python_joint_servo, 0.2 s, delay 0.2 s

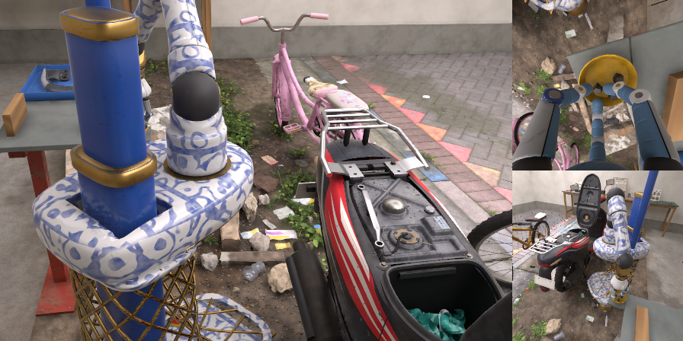R joints -54 46 19 96 -20 42 -12, 244 461 37, -1 -1 -100, -8 100 0, 20, tips 0 -18 147, 16 9 147, -16 9 147. Torso joints 476. Base. Camera -671 -775 705, 68 55 -49, 64 -76 3
arm.servo_j([-0.946, 0.802, 0.336, 1.669, -0.355, 0.739, -0.202])
arm.gripper.move(0.020)
arm.move_thumb(0.000, -0.018, 0.147)
arm.move_index(0.016, 0.009, 0.147)
arm.move_middle(-0.016, 0.009, 0.147)
torso.move(0.476)
base.move(0.000, 0.000, 0.000)

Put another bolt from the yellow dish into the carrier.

arm.servo_j([-0.951, 0.814, 0.331, 1.668, -0.360, 0.726, -0.198])
arm.move_index(0.015, 0.009, 0.147)
